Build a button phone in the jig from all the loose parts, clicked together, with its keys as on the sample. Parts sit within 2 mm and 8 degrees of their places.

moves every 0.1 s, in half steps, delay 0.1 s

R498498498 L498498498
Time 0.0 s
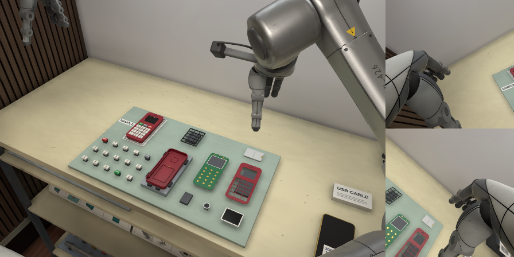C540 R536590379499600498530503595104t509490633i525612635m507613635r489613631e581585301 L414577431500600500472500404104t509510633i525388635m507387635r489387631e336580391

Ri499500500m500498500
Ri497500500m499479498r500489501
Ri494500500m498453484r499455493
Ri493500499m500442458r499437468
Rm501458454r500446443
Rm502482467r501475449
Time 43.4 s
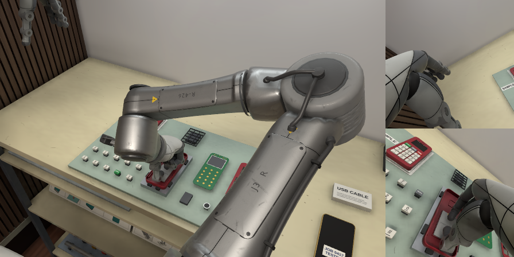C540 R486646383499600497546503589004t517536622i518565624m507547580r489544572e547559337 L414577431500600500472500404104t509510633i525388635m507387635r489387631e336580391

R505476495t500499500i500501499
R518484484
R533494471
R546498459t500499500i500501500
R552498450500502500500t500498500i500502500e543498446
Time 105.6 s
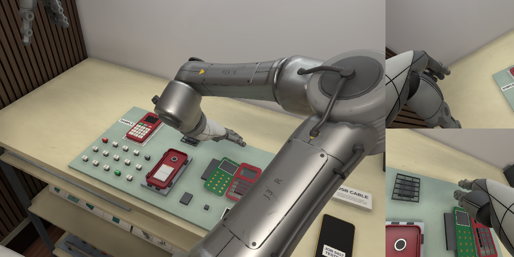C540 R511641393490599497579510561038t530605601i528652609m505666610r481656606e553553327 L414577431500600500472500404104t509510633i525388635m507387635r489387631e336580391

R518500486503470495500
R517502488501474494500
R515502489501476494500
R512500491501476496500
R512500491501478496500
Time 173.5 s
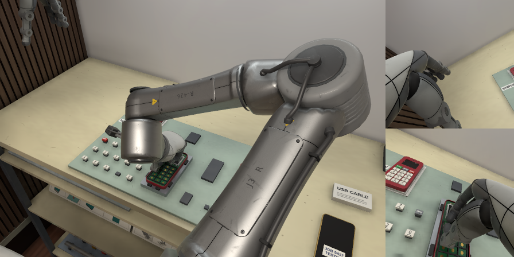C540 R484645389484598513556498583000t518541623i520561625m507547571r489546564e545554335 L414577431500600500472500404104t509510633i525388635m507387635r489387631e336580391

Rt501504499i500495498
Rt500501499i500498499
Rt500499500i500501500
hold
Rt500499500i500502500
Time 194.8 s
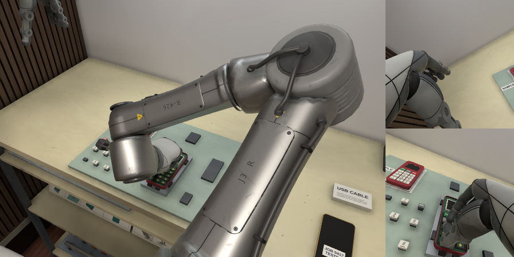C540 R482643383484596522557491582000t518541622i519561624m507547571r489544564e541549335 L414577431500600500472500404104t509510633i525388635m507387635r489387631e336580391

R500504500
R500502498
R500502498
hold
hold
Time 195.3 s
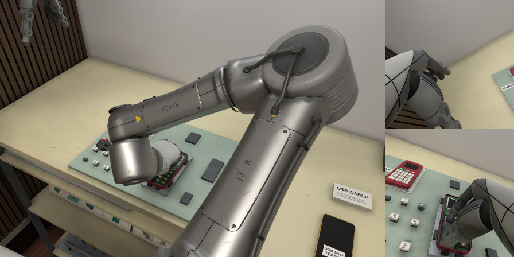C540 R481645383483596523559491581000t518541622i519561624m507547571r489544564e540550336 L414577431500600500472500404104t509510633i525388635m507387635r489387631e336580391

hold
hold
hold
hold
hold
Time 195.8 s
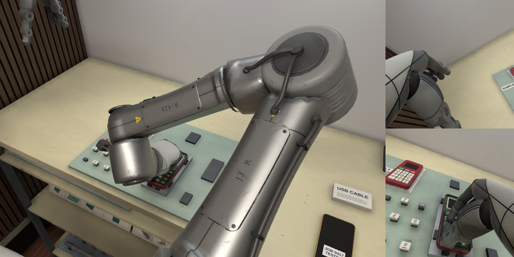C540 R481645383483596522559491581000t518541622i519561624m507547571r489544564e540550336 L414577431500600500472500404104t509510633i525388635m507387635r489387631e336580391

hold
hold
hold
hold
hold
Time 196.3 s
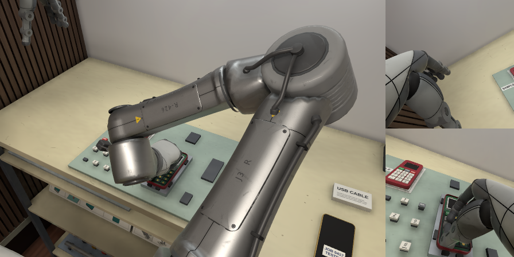C540 R481645383483596523558491581000t518541622i519561624m507547571r489544564e540550336 L414577431500600500472500404104t509510633i525388635m507387635r489387631e336580391

hold
hold
hold
hold
hold
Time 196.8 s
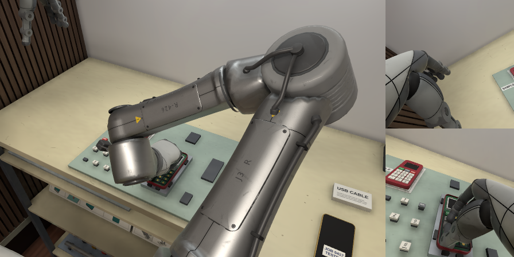C540 R481645383483596523558491581000t518541622i519561624m507547571r489544564e540550336 L414577431500600500472500404104t509510633i525388635m507387635r489387631e336580391

hold
hold
hold
hold
hold
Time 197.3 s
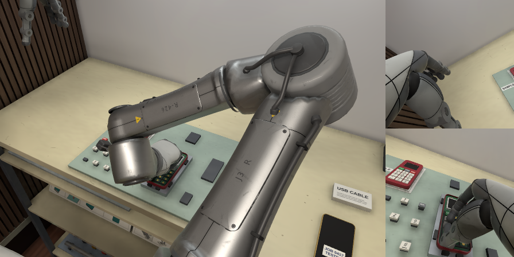C540 R481645383483596523558491581000t518541622i519561624m507547571r489544564e540550336 L414577431500600500472500404104t509510633i525388635m507387635r489387631e336580391

hold
hold
hold
hold
hold
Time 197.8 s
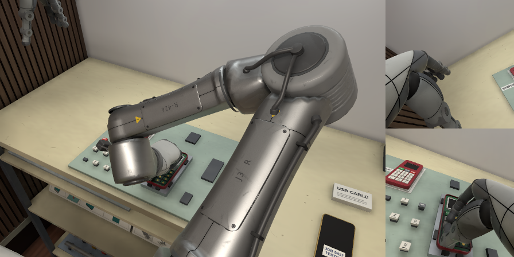C540 R481645383483596523558491581000t518541622i519561624m507547571r489544564e540550336 L414577431500600500472500404104t509510633i525388635m507387635r489387631e336580391

hold
hold
Rr500501500
Rt500502499i500498499
R500498498t500499500i500501500r500499500
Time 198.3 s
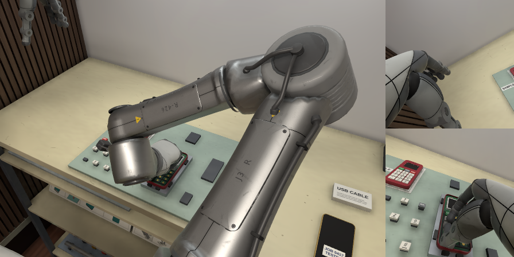C540 R481645383483596523558491581000t518541622i519561624m507547571r489545564e540550336 L414577431500600500472500404104t509510633i525388635m507387635r489387631e336580391

Rr500499500
Rt500499500
R501496496t500499500m500500502r500500502
R501492496
R502492498m500501504r500500504
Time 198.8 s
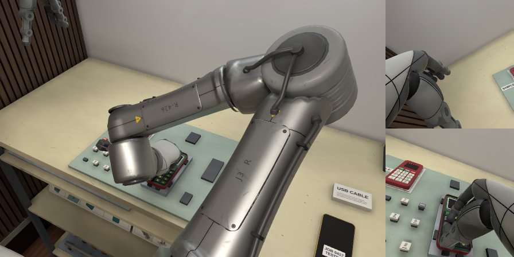C540 R481644383483596523558491581000t518540622i519562624m507547572r489544564e540550336 L414577431500600500472500404104t509510633i525388635m507387635r489387631e336580391

Rm500501504r500499504
Rm500501504r500499504
R501498496r500500503
Rm500500502
R498494500m500500502
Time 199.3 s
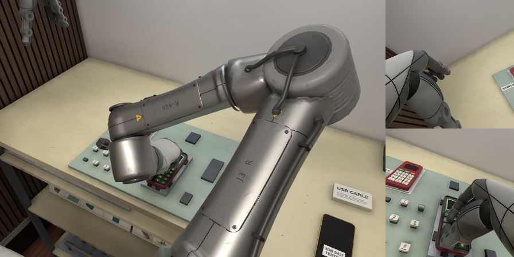C540 R482644383483596522558491581000t518540622i519562624m507548577r489543570e540550335 L414577431500600500472500404104t509510633i525388635m507387635r489387631e336580391

R497490503
R489492514m500500502
R478496526500498500500m500499501
R467500536498496498500t500499500i500501500m500499501
R464500543499496496500i499500500
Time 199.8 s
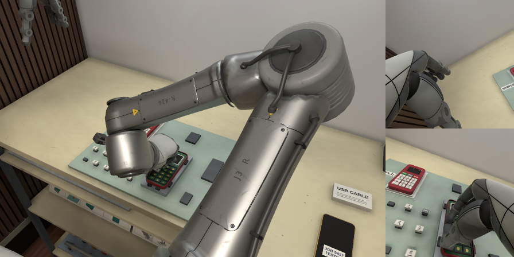C540 R479642386483596522558491581000t518540622i519562624m507548580r489544571e538549337 L414577431500600500472500404104t509510633i525388635m507387635r489387631e336580391

R459500544501494496500i500501500e458506531
R459502544501494496500
R465500537500496498500t500499500i500501500
R471500530500496498500
R481510522
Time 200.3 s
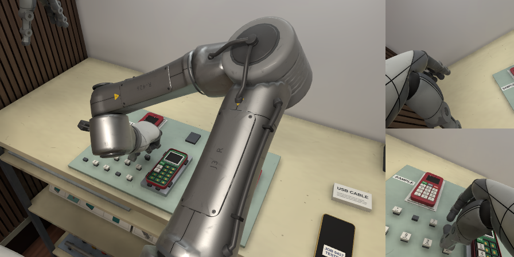C540 R468643399486597520554490583000t518539622i519563624m507547580r489544571e527551345 L414577431500600500472500404104t509510633i525388635m507387635r489387631e336580391

R488522516
R494524507
R500516500
R501508496
hold
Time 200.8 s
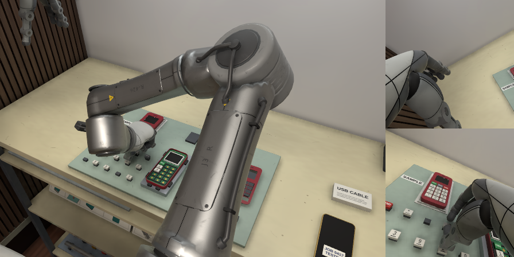C540 R465648403487597520553490584001t518538622i519563624m507547580r489544571e524555349 L414577431500600500472500404104t509510633i525388635m507387635r489387631e336580391

hold
R502498498
R502496498
hold
hold
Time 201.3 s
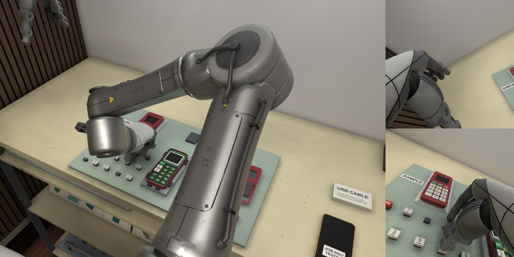C540 R465648403487597520553490584001t518538622i519563624m507547580r489544571e524555349 L414577431500600500472500404104t509510633i525388635m507387635r489387631e336580391

Rt500502500i500498500
Rt501505500i501494500
Rt501505500
Rt501505500i501494499
Rt500503499i500497498
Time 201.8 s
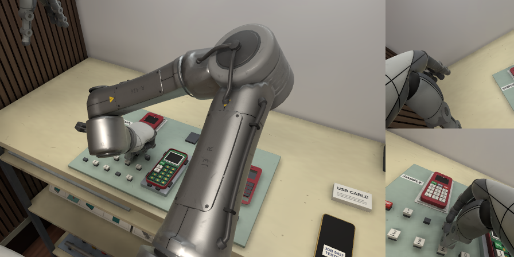C540 R465648403487597520553490584000t518541623i520560625m507547580r489544571e524555349 L414577431500600500472500404104t509510633i525388635m507387635r489387631e336580391

Rt500503498i500496497m500500498r500500498
Rm500500497r500500497
Rm500500496r500500497
Rm500500497r500500497
hold
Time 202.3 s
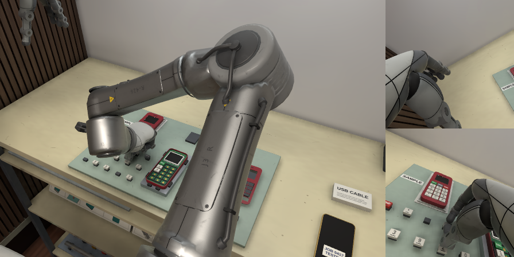C540 R465648403487597520553490584000t518540623i519560624m507547576r489544568e524555349 L414577431500600500472500404104t509510633i525388635m507387635r489387631e336580391

hold
R500490498
R500482498
R506474491m500500499r500501499
R512470482
R516478475
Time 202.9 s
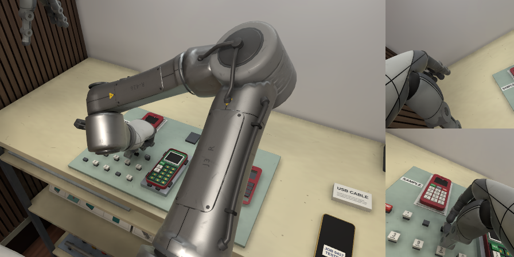C540 R465645402487597520553490584000t518540623i519560624m507547575r489544566e525553348 L414577431500600500472500404104t509510633i525388635m507387635r489387631e336580391

R519492470500502502500
R527498463499504504500e522492483
R531498456
R531498452499502504500
R530498449499504504500
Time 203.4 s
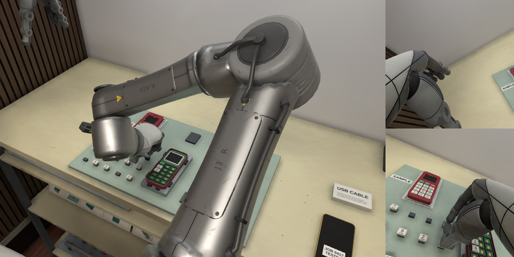C540 R471642394485597521555491583000t518540623i519560624m507547575r489545565e531549342 L414577431500600500472500404104t509510633i525388635m507387635r489387631e336579391

R531500452499504504500
R531500456
R527498461500502502500
R522496466500504502500
R511500480
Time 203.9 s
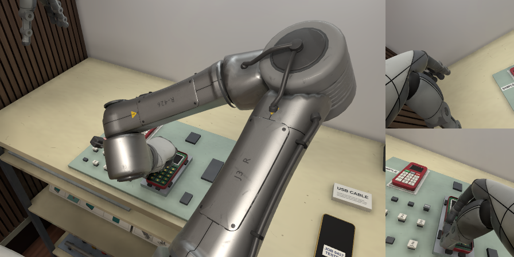C540 R479642382482596521557493582000t518540623i519560624m507547575r489545565e540549335 L414577431500600500472500404104t509510633i525388635m507387635r489387631e336580391

R504502493
R500502498
hold
hold
hold
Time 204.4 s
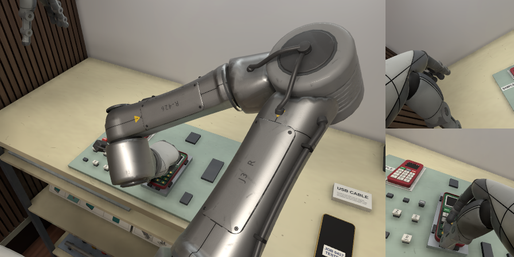C540 R481642379482596521558493581000t518540623i519560624m507547575r489545565e541549334 L414577431500600500472500404104t509510633i525388635m507387635r489387631e336580391

R502500500498492500500
R502502502496486499500
R502504502498490500500
R502504502500496500500
R500502502
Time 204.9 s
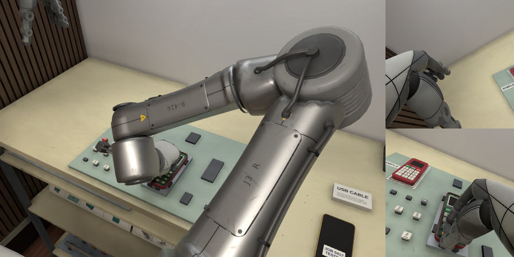C540 R481643380481597518552494585000t518540623i519560624m507547575r489545565e543549333 L414577431500600500472500404104t509510633i525388635m507387635r489387631e336580391

R498502502
hold
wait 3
R503500497500502500500
hold
R501502496
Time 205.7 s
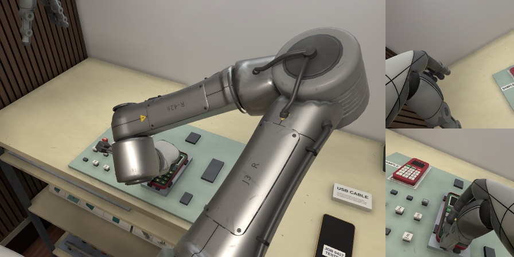C540 R480644381481597518553494585000t518540623i519560624m507547575r489545565e543550334 L414577431500600500472500404104t509510633i525388635m507387635r489387631e336580391

hold
hold
hold
Rt500502499i500498499
Rt500499500i500499500
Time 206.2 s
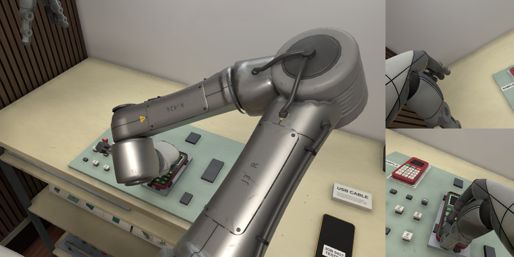C540 R480644381482597518553494585000t518540623i519560624m507547575r489545565e543550334 L414577431500600500472500404104t509510633i525388635m507387635r489387631e336580391

R501498496i500501500
Rt500499500
R501496496i500502500
R500492498m500500502r500500502e497494495
R498492498r500499504
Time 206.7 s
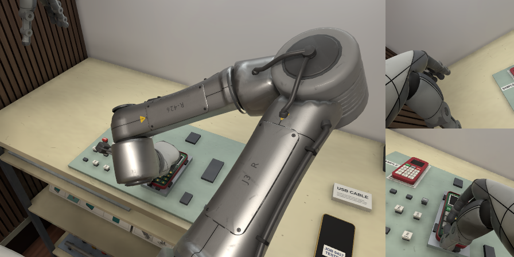C540 R481644380482597518553494585000t518539623i519561624m507547575r489545565e543550334 L414577431500600500472500404104t509510633i525388635m507387635r489387631e336580391

Rt500501500m500499503r500499504
Ri500500499m499500502r500499503
Rm499500502r500500502
Rm500500502
R500496500m500500502r500500501
R497490503
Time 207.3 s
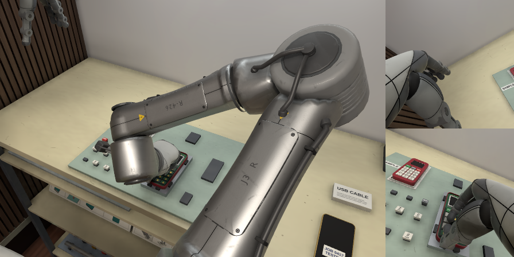C540 R480643380482597518553494585000t518540623i519562624m507546579r489544571e542549333 L414577431500600500472500404104t509510633i525388635m507387635r489387631e336580391

R490490510m500501501
R477494519
R464498531500500498500
R457498537
R451500542502500498500t500499500
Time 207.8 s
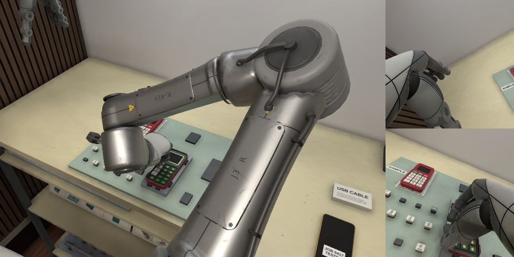C540 R474642386483597518553494585000t518540623i519562624m507547580r489544571e537549337 L414577431500600500472500404104t509510633i525388635m507387635r489387631e336580391

R448500548503500497500e442508540
R448498550
R446498547502500498500
R447500543502500498500i500501500
R449502542502500498500
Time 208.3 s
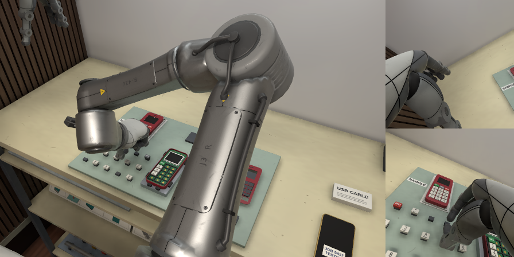C540 R459642400485597519553492584000t518539623i519562624m507547580r489544571e522551347 L414577431500600500472500404104t509510633i525388635m507387635r489387631e336580391

R454502539502500498500t500499500
R461500534502500498500
R473506527
R486518517
R494522509 L503498497
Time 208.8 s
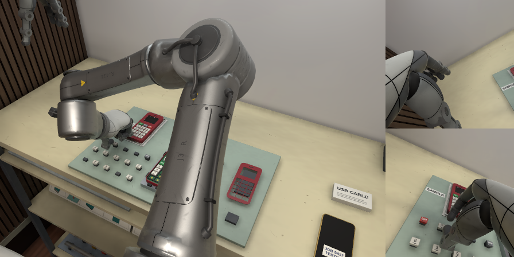C540 R449644410487597519553490584001t518538623i519563624m507547580r489544571e510555354 L414577431500600500472500404104t509510633i525388635m507387635r489387631e336580391

R500518502502500500500
R502510498
hold
hold
hold
R502500500
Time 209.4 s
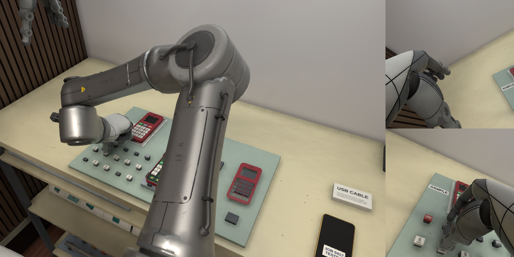C540 R448648411487597520553490584001t518538623i519563624m507547580r489544571e509558356 L414577431500600500472500404104t509510633i525388635m507387635r489387631e336580391

hold
R500500500
Rt501502500i500499500
Rt501505500i500495500
Rt501505500
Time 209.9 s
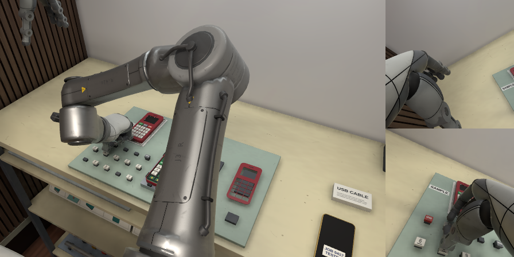C540 R448648411487597520553490584000t518539623i519563624m507547580r489544571e509559356 L414577431500600500472500404104t509510633i525388635m507387635r489387631e336580391

Rt501505500i500495500
Rt500502499i500498499
Rt500503498i501497497m500500498r500500498
Rm500500497r500500497
Rm500500496r500500497
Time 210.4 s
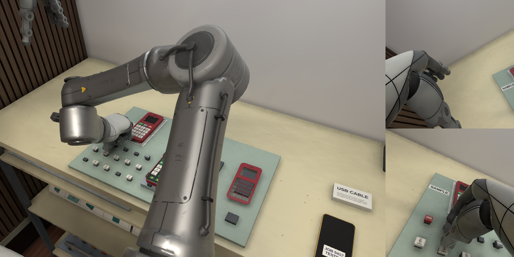C540 R448648411487597520553490584000t518541623i519561624m507547579r489544570e509558356 L414577431500600500472500404104t509510633i525388635m507387635r489387631e336580391

Ri500497499m500500497r500500497
hold
hold
R500490498
R503482497
